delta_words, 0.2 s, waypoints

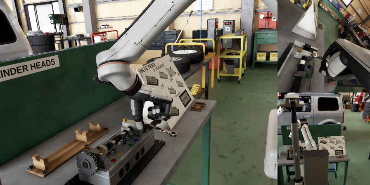R 20 368 753, 6 100 2, 72 -6 69, 0, tips 25 52 153, 26 81 156, 9 64 89, -14 61 79, -31 59 72. Base. Camera 476, -2 29 96, 100 6 0

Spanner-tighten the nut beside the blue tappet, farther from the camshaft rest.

R left 5 near 4 cw 5 open 1t502511495i502489494m500500500r500500500l501500500 B499500500
